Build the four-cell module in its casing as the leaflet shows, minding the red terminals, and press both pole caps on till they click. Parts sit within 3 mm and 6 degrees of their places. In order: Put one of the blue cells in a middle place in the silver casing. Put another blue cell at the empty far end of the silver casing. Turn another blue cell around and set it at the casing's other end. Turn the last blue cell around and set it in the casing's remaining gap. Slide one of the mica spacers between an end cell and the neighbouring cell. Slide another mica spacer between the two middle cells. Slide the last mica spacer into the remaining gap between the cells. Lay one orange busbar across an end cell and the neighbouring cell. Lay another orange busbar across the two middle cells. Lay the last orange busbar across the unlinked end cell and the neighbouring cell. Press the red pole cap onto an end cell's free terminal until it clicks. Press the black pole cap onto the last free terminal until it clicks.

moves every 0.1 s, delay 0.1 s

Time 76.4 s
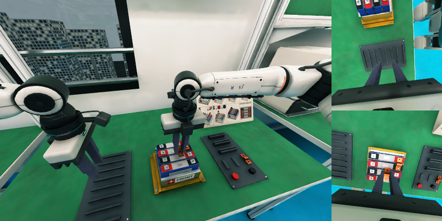C535 R511597321501600500597499523019e587524311 L444594301500600500523500403038e381524260

R469502497
R480502498
R490501499
hold
hold
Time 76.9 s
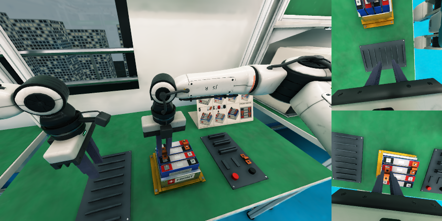C535 R498598319500600500597500523019e573524315 L444594301500600500523500403038e381524260

hold
hold
R500503500499499500500
R500507501499498499500
R500509501
R500508500
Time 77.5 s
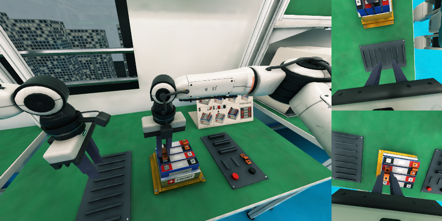C535 R498600320500600499597500524019e573525315 L444594301500600500523500403038e381524260

R500507500
R500507500500500500512
hold
hold
hold
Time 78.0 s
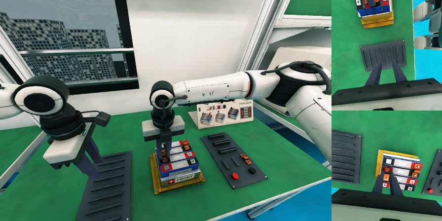C535 R498603320501600499597499525019e572527316 L444594301500600500523500403038e381524260

hold
hold
R501490500
R505480501
R521480503
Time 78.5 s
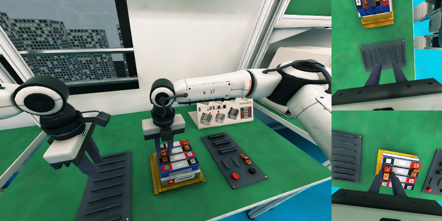C535 R499600320501600499597500525031e572526316 L444594301500600500523500403038e381524260

R537487504e537493489
R547495506e544498486
R551501506500500500500e547505483
R552504506e547508480
R552505506e545510477
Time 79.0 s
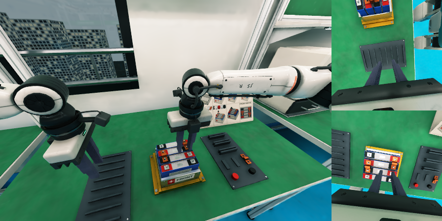C535 R521596322500600499597500525031e592525309 L444594301500600500523500403038e381524260

R551506506500501499500e541510475
R551510506e538512473
R550514506e536513471
R549517506500500500503e532514470
R548519506e528514470
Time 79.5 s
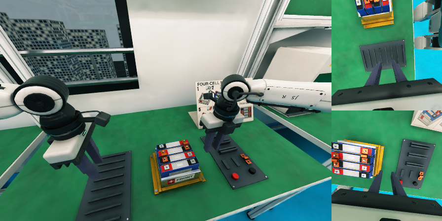C535 R549602326500600499597500524031e615531295 L444594301500600500523500403038e381524260

R548519506
R548519506
R548518506
R548519505
R548519506501501499500
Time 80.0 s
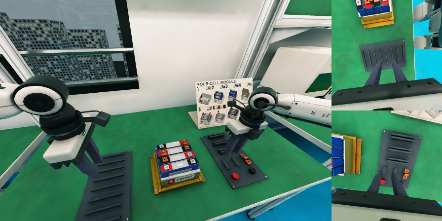C535 R575612329499600499597501524034e628539278 L444594301500600500523500403038e381524260

R545517506
R539514505
R529511503
R519508502
R510504501
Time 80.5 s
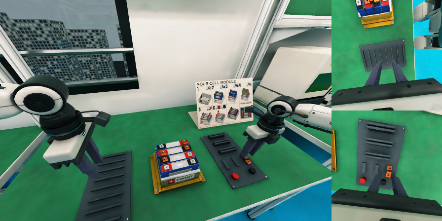C535 R596620331500600500597500523034e633542267 L444594301500600500523500403038e381524260

hold
hold
hold
hold
R500508500
R499516500
